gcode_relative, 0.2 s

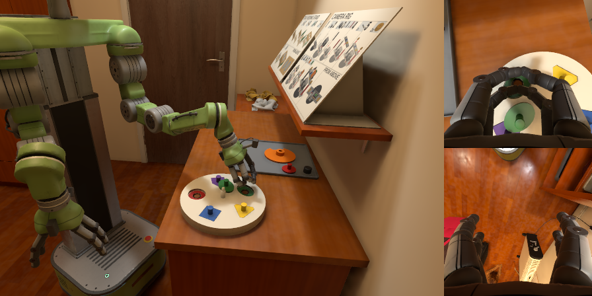R 417 -322 26, 0 0 -100, 70 71 0, 126, tips 18 -74 147, 18 74 147, -18 74 147, -18 -74 147. L 683 140 68, 48 13 -87, 26 -97 0, 0, tips 18 9 140, 18 -1 138, -18 -5 139, -18 5 139. Base. Camera 946 -510 551, -44 77 -46, 86 51 3

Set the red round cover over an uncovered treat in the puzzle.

T2 G91 G1 X-1.3 Y0.1 Z-3.1 A0.0 B0.0 C-0.7 S0.0
T2 M100 (thumb) 0.0 12.8 6.3
T2 M100 (index) 0.0 -16.1 10.3
T2 M100 (middle) 0.0 -16.3 11.3
T2 M100 (ring) 0.0 16.4 11.3
